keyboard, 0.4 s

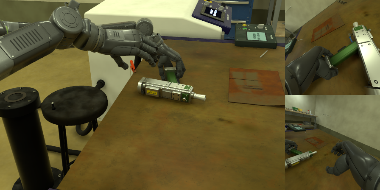R -22 318 742, 30 85 44, 93 -36 4, 55, tips 15 11 124, 21 82 125, 4 82 125, -12 82 121, -28 84 110. L 98 550 1102, -2 99 -11, -100 -1 6, 38, tips 15 -19 124, 21 -69 126, 5 -75 126, -12 -64 122, -27 -67 109. Camera 572, -1 50 87, 100 3 0

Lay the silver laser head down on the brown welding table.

L> f3 x15 little 0 2 0
